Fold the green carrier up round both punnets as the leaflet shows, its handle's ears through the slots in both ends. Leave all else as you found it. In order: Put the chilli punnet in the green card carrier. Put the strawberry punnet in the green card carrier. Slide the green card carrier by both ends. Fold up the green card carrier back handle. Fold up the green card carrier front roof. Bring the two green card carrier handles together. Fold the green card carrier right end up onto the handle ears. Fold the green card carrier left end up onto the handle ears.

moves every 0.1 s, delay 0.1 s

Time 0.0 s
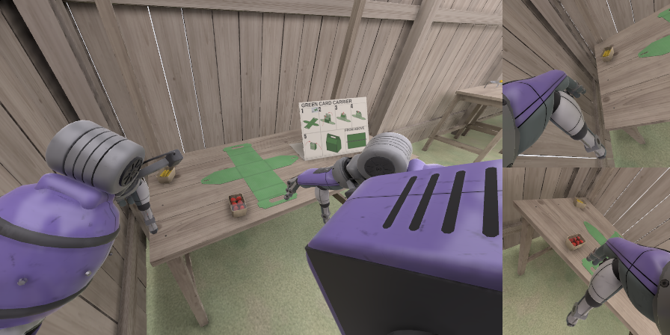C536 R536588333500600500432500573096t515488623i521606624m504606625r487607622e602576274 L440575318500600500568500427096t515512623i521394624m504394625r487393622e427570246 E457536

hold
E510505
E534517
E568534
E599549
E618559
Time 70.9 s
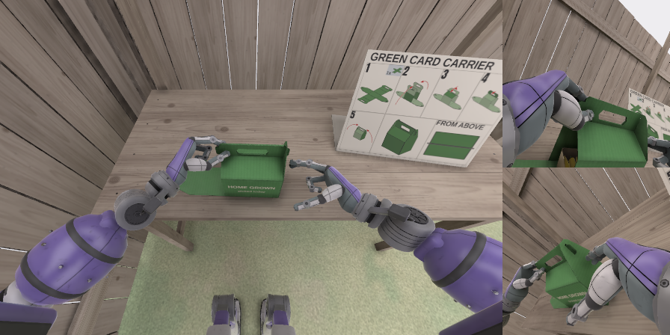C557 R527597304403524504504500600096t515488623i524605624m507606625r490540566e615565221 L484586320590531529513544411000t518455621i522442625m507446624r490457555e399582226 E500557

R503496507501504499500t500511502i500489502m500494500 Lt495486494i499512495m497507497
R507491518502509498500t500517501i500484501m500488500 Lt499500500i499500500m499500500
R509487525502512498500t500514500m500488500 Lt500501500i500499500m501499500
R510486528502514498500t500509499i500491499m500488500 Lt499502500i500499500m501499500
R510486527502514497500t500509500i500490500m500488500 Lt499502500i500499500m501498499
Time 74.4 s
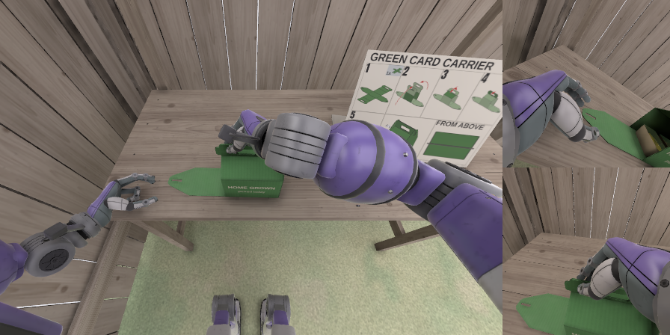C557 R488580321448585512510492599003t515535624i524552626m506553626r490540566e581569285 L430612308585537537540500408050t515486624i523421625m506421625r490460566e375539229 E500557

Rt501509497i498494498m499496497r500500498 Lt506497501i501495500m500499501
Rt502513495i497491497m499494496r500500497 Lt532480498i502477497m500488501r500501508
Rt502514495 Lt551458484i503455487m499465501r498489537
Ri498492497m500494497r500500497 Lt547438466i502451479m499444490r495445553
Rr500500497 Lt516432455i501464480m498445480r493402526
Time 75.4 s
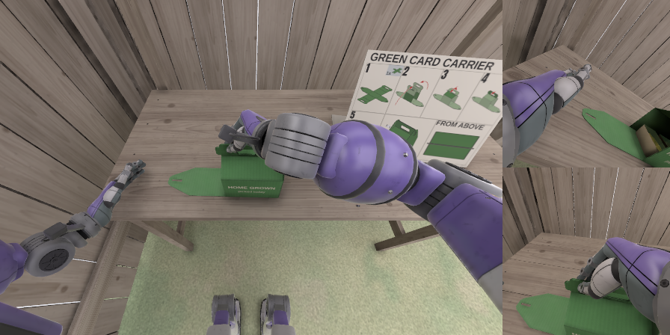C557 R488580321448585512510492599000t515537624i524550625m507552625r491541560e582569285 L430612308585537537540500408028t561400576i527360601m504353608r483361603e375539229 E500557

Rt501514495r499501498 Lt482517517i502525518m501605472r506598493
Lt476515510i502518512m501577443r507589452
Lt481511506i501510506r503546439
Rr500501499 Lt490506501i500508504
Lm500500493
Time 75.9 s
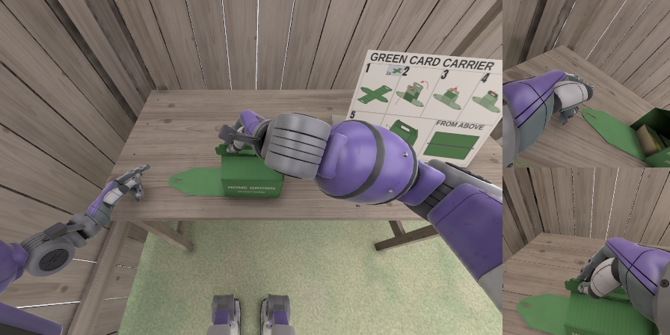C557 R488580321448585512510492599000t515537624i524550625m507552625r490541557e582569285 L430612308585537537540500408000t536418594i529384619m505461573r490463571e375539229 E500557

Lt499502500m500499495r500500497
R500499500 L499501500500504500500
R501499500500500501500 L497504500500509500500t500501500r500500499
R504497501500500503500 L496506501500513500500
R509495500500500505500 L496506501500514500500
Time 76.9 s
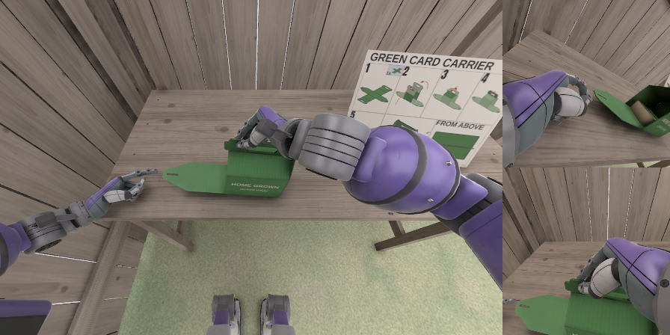C557 R495575321436575512511493599000t515537624i524550625m507552625r490542556e593568277 L428617307592538507508500400000t533422594i529390621m505460564r490462559e377545232 E500557

R505498500 L517502499
L525500499
L527500499
R495502500500500498500e495499507 L527491499500500499500
R488504500500500494500 L525477499500500498500
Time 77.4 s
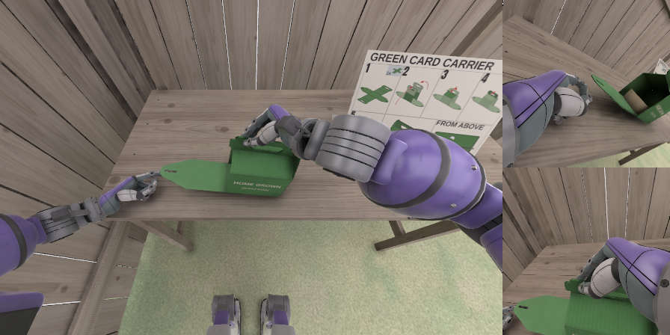C557 R498574321432572512511494599000t514537624i524550625m507552625r490542556e598567273 L437618306593538498498500400000t533422594i529390621m505460564r490462559e378549234 E500557

R484507501500500491500 L524470500500500497500
R481509501499500489500 L528470500500500496500
R482510501499500489500 L533474499500500496500
R485508501500500491500 L536479498500500496500
R491505500500500495500 L537484499500500495500i500501500
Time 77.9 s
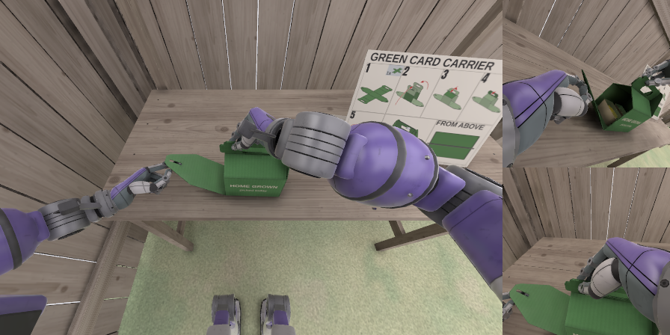C557 R491578321442581512510493599000t514537624i524550625m507552625r490542556e585569283 L450605306594533498498500400000t533422594i529390621m505460564r490462559e376544233 E500557

R496502500500500498500 L535489499500500496500
L532491499500500496500
L527493499500500497500
L518496500500500498500
L508498500
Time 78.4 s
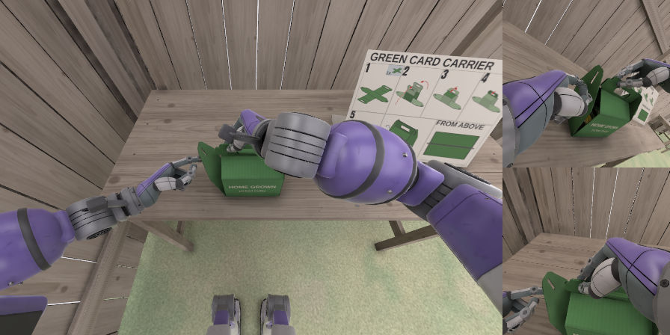C557 R488580321448584512510492599000t514537624i524550625m507552625r490542556e581569285 L470597305597525498498500400000t533422594i529390621m505460564r490462559e379553234 E500557

hold
hold
Rt503514495i498493498r500501500
L501501500
L503501500
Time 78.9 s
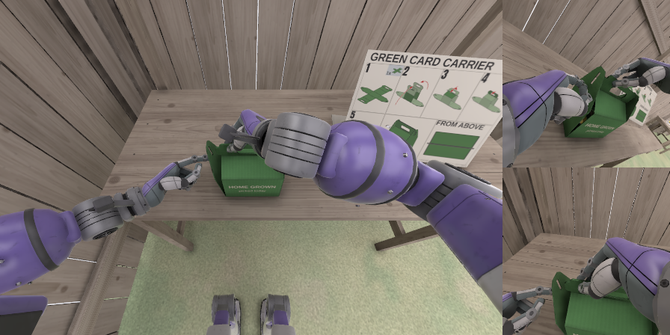C557 R488580321448584512510492599000t515537624i524550626m507552625r490543556e581569285 L472597305597525498498500400000t533422594i529390621m505460564r490462559e380554234 E500557

L505500500
L506500500
L505500500
L505500500
L505500500
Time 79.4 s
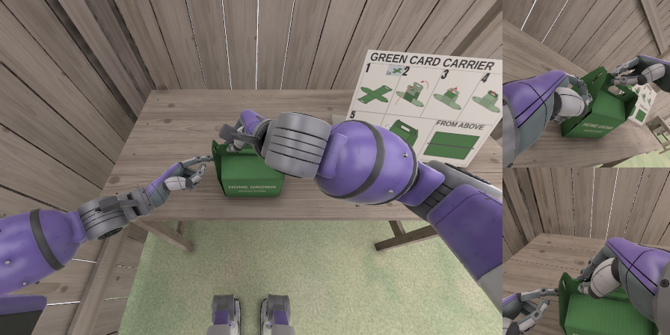C557 R488580321448584512510492599000t515537624i524550626m507552625r490543556e581569285 L475597305597525498498500400000t533422594i529390621m505460564r490462559e381556234 E500557

L505500500
L505500500
L506500500
L503500500
L499500500
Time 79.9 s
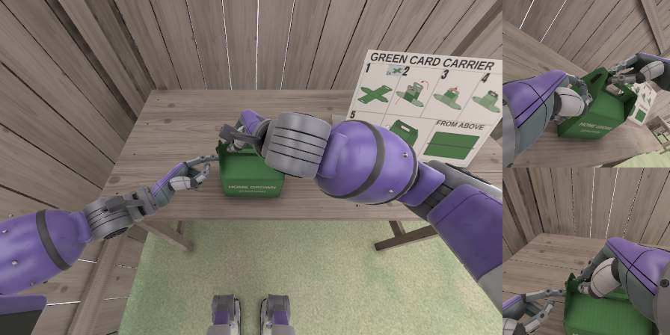C557 R488580321448584512510492599000t515537624i524550626m506552625r490543556e582569285 L477597305597525498498500400000t533422594i529390621m505460564r490462559e382559234 E500557

hold
hold
L500500499i500500501
R500500500
hold
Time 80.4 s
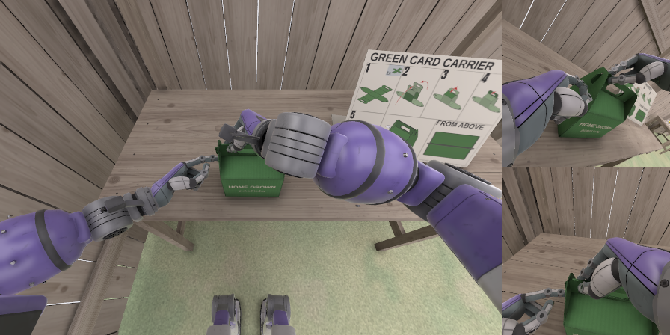C557 R488580321448584512510492599000t515537624i524550626m507552625r490543556e581569285 L477597305597525498498500400000t533422594i529390621m505460564r490462559e382558234 E500557

L497500500i501499500
L489500500
L484500500i500500499
L489500500i500499499
Li499500500
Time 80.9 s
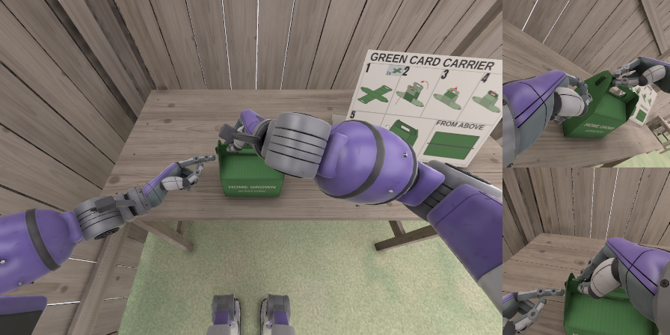C557 R488580321448584512510492599000t515537624i524550626m507552625r490543556e581569285 L472597305597525498498500400000t533422594i529390622m505460564r490462559e380555234 E500557

Li500501500
hold
Rt501510497i499496498m499496498 L498499500i500501500
Rt500502500i500499500m500499500 L491498500
Rt500499500i500501500m500501500 L485497500
Rt500499500i500501500m500501500 L482497500
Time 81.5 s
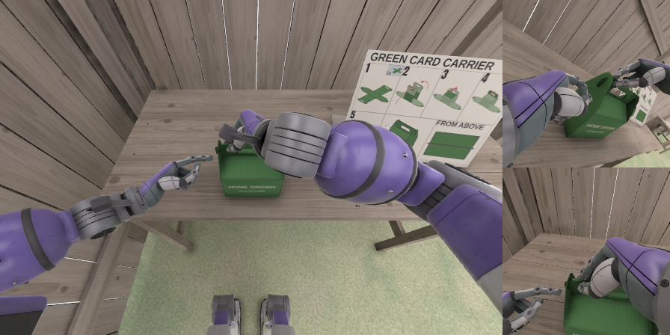C557 R488580321448584512510492599000t515536624i524551626m506552625r490543556e581569285 L470596305597525498498500400000t533422594i529390621m505460564r490462559e379553234 E500557

Rt500498499i500502500m500502499 L482497500
Rt500498500i500503500m500503500 L482497500
Rt500493500i499509500m500508500r500499502 L482497500
Rt500489500i500515500m500513500r500498506 L482497500
R501497501500500501500t500497500i500506500m500504500r500497507 L481497500
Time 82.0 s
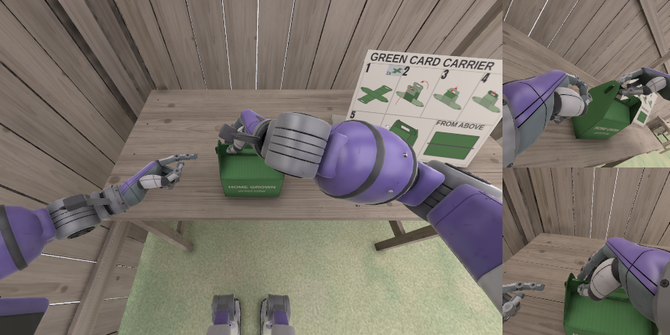C557 R488580321448584512510492599008t515532624i524555626m506556625r490543556e581569285 L461595305597525498498500400000t533422594i529390621m505460564r490462559e376544233 E500557

R504486503500500505500t500495500i500507500m500506500r500498506 L482497500
R510477506500500508500t501492500i500508499m500508500r500499504 L485497500
R522476511500500509500t500486500i500514500m500515500r500500503 L492498500
R532477516500500510500t500483500i500517500m500517500
R537478519500500511500t500482500i500518500m500518500e542481477
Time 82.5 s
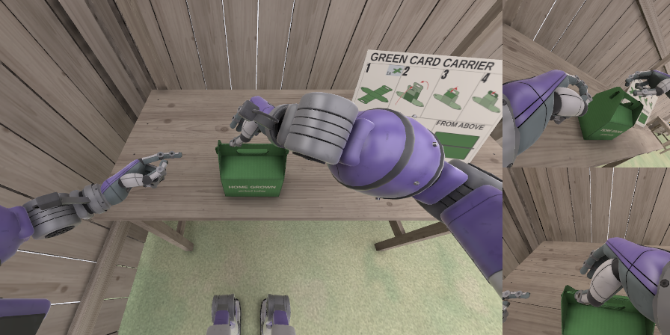C557 R493571324440579512511493599037t515520624i524571625m506571625r490540565e588566283 L452593305597525498498500400000t533422594i529390621m505460564r490462559e375538233 E500557

R538478520500500511500t500481500i500518500m500518500
R538478519500500511500t500482499i500518500m500518500
R533481516500500510500t500485498i500517499m500517500
R519490509m500512500
R505497503i500506499m500507500
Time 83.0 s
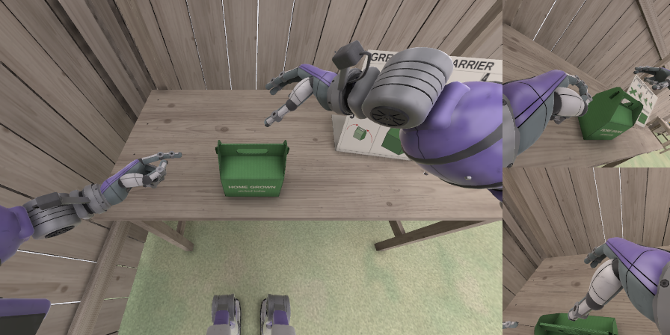C557 R512559334425565511512496599093t515492624i524600626m507599625r490540566e607556270 L452593305597525498498500400000t533422594i529390621m505460564r490462559e375538233 E500557

hold
hold
hold
hold
hold
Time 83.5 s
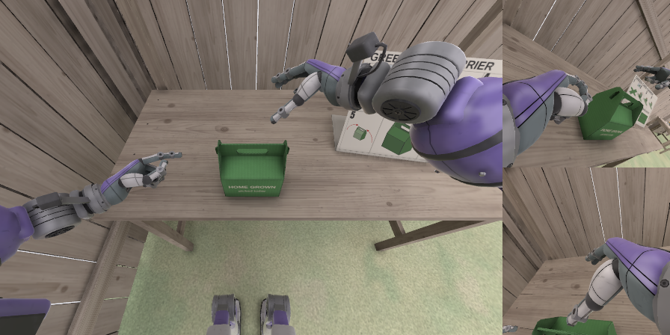C557 R513558335424564512512496599096t515488623i524604625m507606625r490540566e608556269 L452593305597525498498500400000t533422594i529390621m505460564r490462559e375538233 E500557

hold
hold
hold
hold
hold
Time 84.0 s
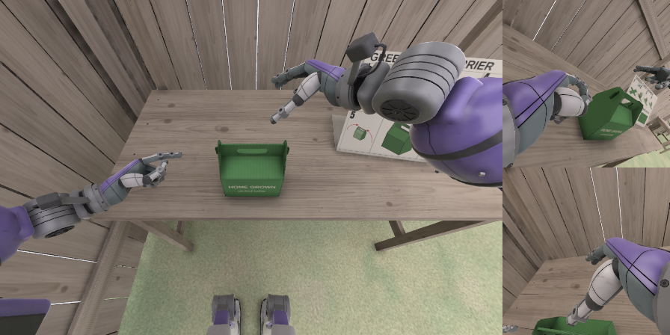C557 R513559335424564512512496599096t515488623i524604625m507606625r490540566e608556269 L452593305597525498498500400000t533422594i529390621m505460564r490462559e375538233 E500557

hold
hold
hold
hold
hold
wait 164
done
